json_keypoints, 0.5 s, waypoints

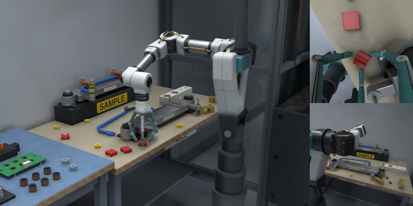R 387 141 841, 0 0 -100, 50 -86 0, 58, tips 0 -35 199, 31 18 200, -30 18 200. Base. Camera -557 1728 1648, 46 -83 -32, -87 -49 0
{"arm": {"points": [386.3, 141.3, 961.0, 367.0, 174.8, 841.0, 406.2, 107.7, 841.1], "thumb": [0.0, -35.1, 199.3], "index": [30.6, 17.7, 199.6], "middle": [-30.5, 17.7, 199.5]}, "base": [0.0, 0.0, 0.000]}

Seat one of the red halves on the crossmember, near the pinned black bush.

{"arm": {"points": [386.4, 140.9, 956.7, 369.5, 170.3, 836.7, 403.7, 111.7, 836.7], "thumb": [0.0, -30.1, 199.3], "index": [25.6, 14.7, 199.7], "middle": [-26.5, 14.7, 199.6]}}
